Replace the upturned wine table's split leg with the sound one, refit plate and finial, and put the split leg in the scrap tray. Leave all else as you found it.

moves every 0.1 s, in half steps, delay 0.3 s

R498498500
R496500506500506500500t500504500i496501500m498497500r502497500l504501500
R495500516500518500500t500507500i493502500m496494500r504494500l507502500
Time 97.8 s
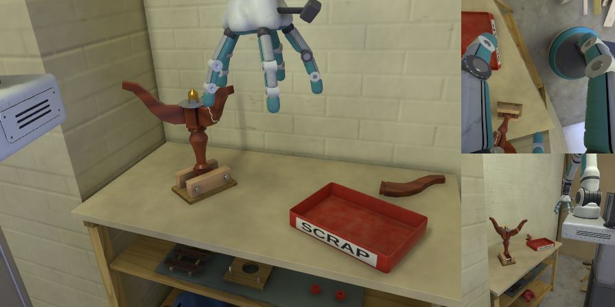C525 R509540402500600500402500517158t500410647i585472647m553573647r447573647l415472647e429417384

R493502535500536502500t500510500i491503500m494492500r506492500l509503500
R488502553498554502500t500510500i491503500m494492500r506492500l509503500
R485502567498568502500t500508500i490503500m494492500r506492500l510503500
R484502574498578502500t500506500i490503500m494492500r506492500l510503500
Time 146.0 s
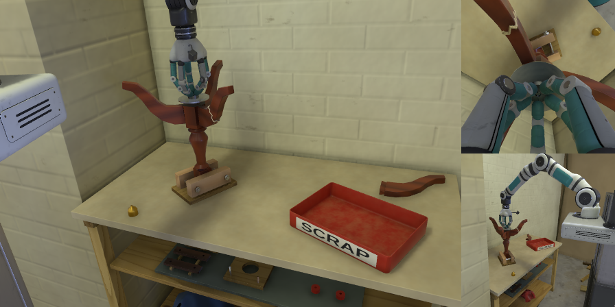C525 R467572522500600500424500565017t500484644i517494645m511514645r490513645l484493646e431453444

R464464453500510500500
R444478426500514500500
R433494409500514500500
R430508405500516500500
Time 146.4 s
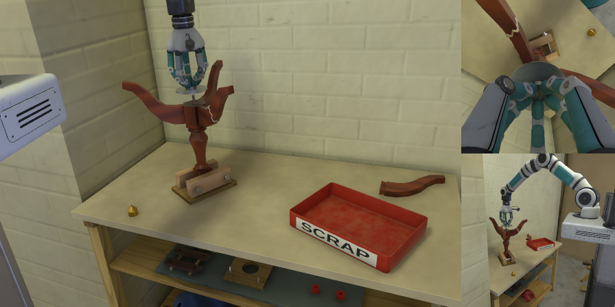C525 R466564520500600500425500566017t500484644i517494646m511514645r490512645l484493646e429447441

R432524405498516500500
R435538411498516500500
R448556428500512502500
R466568451500508502500
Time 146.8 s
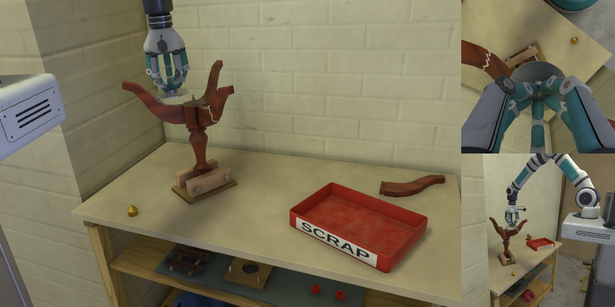C525 R452563502500600501432500574017t500484644i517494646m511514645r490512645l484494646e422434430

R484562473
R495544490
R500522496
hold
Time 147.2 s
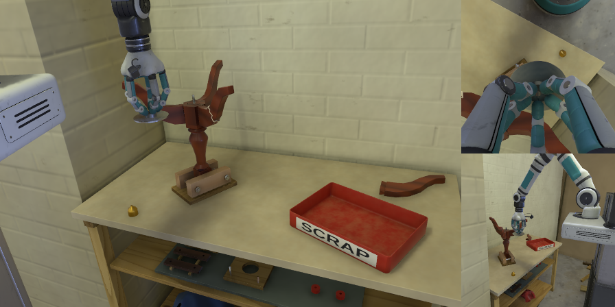C525 R441575487500600501440500580017t500484644i517494646m511514645r490512645l484494646e419431429

hold
hold
hold
R500502500
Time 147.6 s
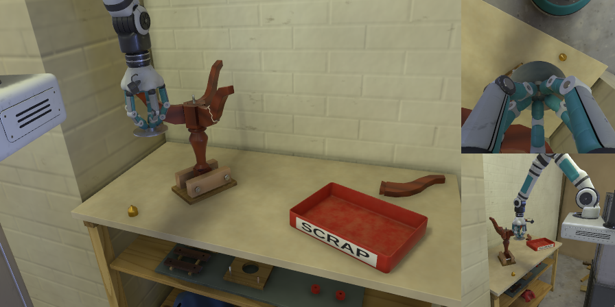C525 R440581486500600500440500580017t500484644i517494646m511514645r490512645l484494646e420434432

R500510498e500512500
R502518498e498522498
R502526498e498530496
R500534498e498538498
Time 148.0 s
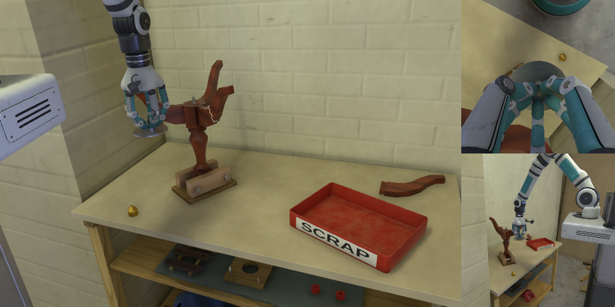C525 R440582486500600500440500580017t500484644i517494646m511514645r490512645l484494646e420434432

R500542498e500544500
R500548498e500548504
R502552498e503550508
R502548498e500546504
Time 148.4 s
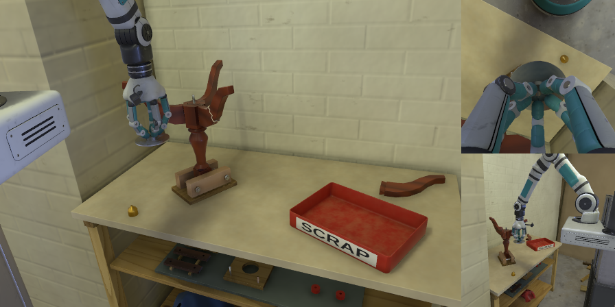C525 R440589486500600500440500580017t500484644i517494646m511514645r490512645l484494646e420441432

R500540498e500542500
R500538498e498540498
R500538498e500542500
R502538498e500540498
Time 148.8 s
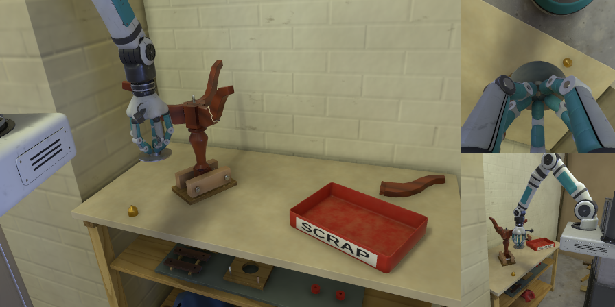C525 R441600486500600500440500580017t500484644i517494646m511514645r490512645l484494646e421452433

R500538498e500542500
R500538498e498540498
R500540498e500542500
R502538498e500540500
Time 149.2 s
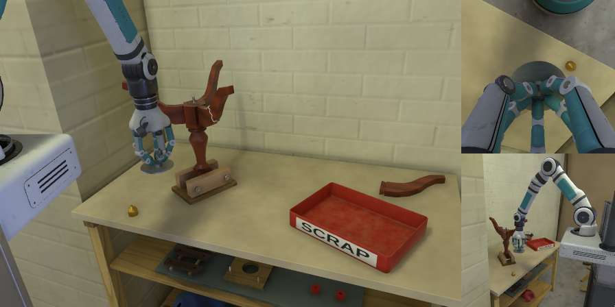C525 R441609486500600500440500580017t500484644i517494646m511514645r490512645l484494646e420461433

R502536498e500538500
R500534498e498538498
R500538498e498540500
R500540498e500542502
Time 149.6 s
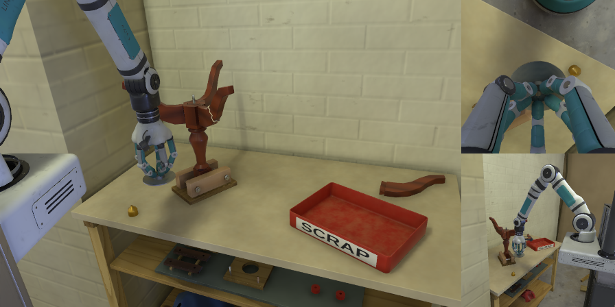C525 R440618486500600500440500580017t500484644i517494646m511514645r490512645l484494646e421470433

R500538498e500540500
R500538498e500540500
R500538498e500540500
R502538498e500540500
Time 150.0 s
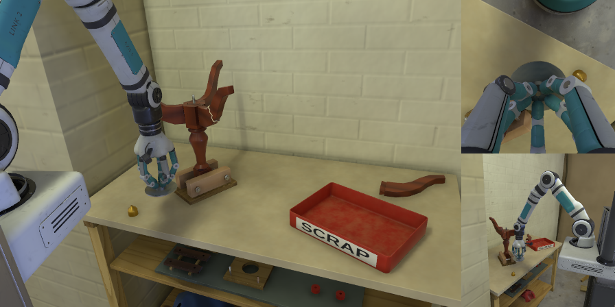C525 R440627486500600500440500580017t500484644i517494646m511514645r490512645l484494646e421478433

R502536498e500540498
R500538498e500540498
R500538498e498542500
R500538498e500542500
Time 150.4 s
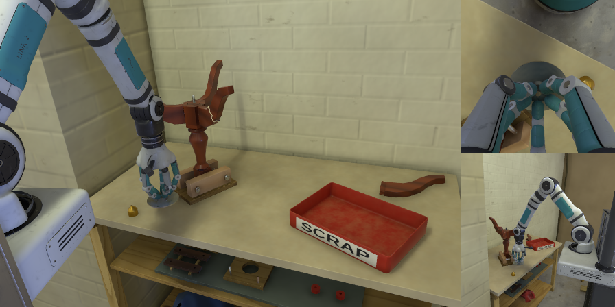C525 R440636486500600500440500580017t500484644i517494646m511514645r490512645l484494646e421487433

R502538498e500540500
R500534498e498538498
R500526498e495534492
R500516500e498524494
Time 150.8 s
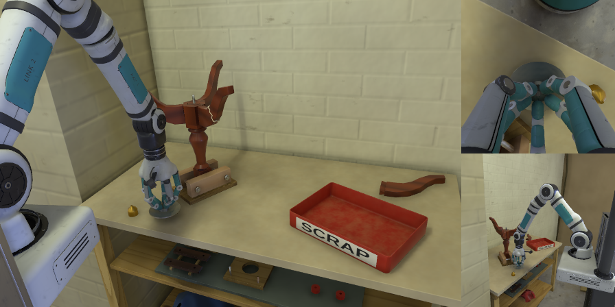C525 R440645486500600500440500580017t500484644i517494646m511514645r490512645l484494646e420496433

Re500514500
hold
hold
hold
